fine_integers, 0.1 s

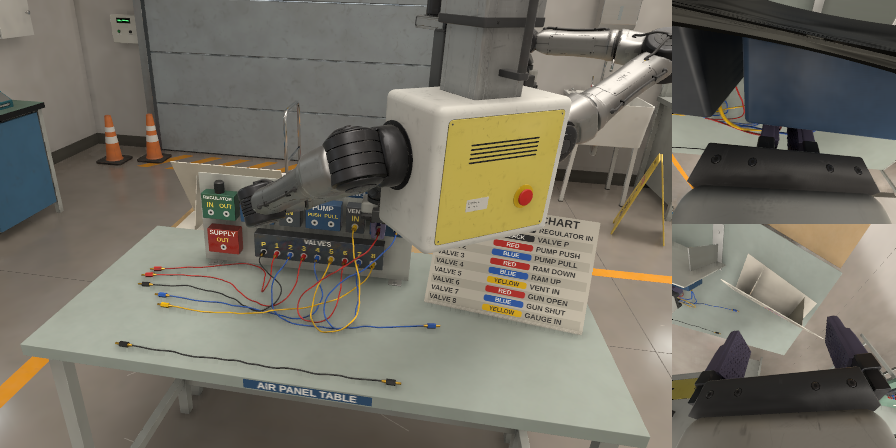R 326 -402 525, 0 0 -100, 0 -100 0, 94. L 351 -11 198, 8 -6 -99, -58 -82 0, 13. Base. Camera -764 652 828, 82 -39 -43, -42 -91 3
32584,-40167,52505,-31415,19,13,9400,35054,-1077,19826,29651,-9384,1499,1310,0,0,0

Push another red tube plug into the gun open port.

32630,-40207,52545,-31419,19,3,9400,35714,-1518,20126,29563,-9353,1662,25,14,-10,-2
